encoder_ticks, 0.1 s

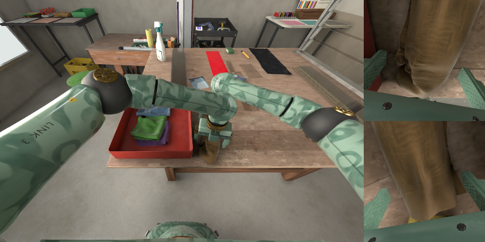R joints 83 27 -79 82 108 -109 -81, 564 -146 34, -1 -1 -100, 19 98 -1, 106. L joints 102 -11 -109 74 120 -84 97, 451 -117 38, 0 0 -100, -20 -98 0, 106. Torso joints 246. Base. Head 0 50. Camera 183 0 495, 64 0 -77, 0 -100 0
2989,2357,1148,2980,3279,805,1131,106,3210,1919,803,2891,3413,1087,3155,106,246,0,0,2048,2049,2617

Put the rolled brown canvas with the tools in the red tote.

2975,2355,1148,2974,3260,818,1120,106,3197,1916,797,2883,3399,1096,3151,106,246,0,0,2048,2050,2617
